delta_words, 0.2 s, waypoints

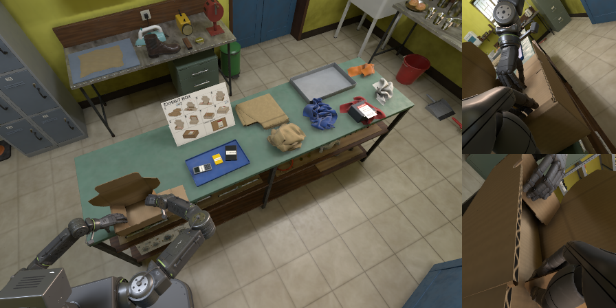R -460 1340 509, -16 94 30, -98 -19 6, 0, tips 10 36 101, 18 45 106, 3 45 105, -10 47 101, -23 49 91. L -619 1315 375, 9 99 7, -84 11 -54, 81, tips 13 10 103, 18 -89 104, 3 -90 105, -10 -87 103, -23 -88 85. Base. Camera 2177, -1 85 53, 100 1 0

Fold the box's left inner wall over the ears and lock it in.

R down 11 near 1 tipnear 1t506521489i498482491m501491496r500498500l499500500 L left 9 down 6 away 14 tipnear 1 cw 8 tipleft 1 close 1t500499501i500502501m500502500r499503501l500502501 B500500500
